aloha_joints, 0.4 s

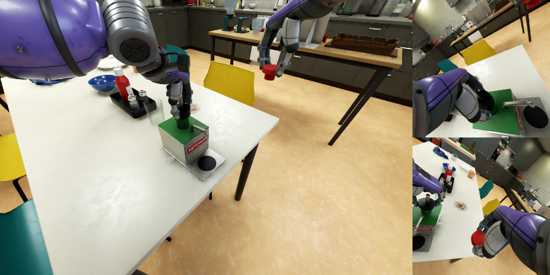R joints 148 47 -85 97 -92 77 -147, 587 -152 277, 0 0 -100, 94 34 0, 34, tips 15 22 124, 24 71 125, 6 71 125, -10 43 56. L joints 150 38 -106 106 76 -61 58, 585 71 163, 0 1 -100, -96 28 0, 44, tips 16 -16 124, 24 -75 125, 7 -75 125, -10 -43 56. Torso joints 255. Base. Head 0 43. Camera 212 0 402, 73 0 -68, 0 -100 0
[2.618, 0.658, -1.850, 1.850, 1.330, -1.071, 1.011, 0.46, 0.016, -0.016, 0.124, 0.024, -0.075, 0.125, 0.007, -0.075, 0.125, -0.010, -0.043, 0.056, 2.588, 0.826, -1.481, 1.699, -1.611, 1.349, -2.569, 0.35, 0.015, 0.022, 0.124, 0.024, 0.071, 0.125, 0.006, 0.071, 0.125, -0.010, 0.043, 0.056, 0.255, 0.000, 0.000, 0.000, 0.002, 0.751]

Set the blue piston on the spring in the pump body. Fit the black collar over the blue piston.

[2.419, 0.719, -1.634, 1.624, 1.816, -0.996, -0.150, 0.30, 0.017, -0.038, 0.120, 0.023, -0.065, 0.123, 0.007, -0.064, 0.122, -0.010, -0.044, 0.056, 2.588, 0.825, -1.480, 1.696, -1.611, 1.350, -2.571, 0.20, 0.016, 0.040, 0.120, 0.023, 0.062, 0.123, 0.007, 0.061, 0.122, -0.010, 0.043, 0.056, 0.255, 0.000, 0.000, 0.000, 0.001, 0.751]
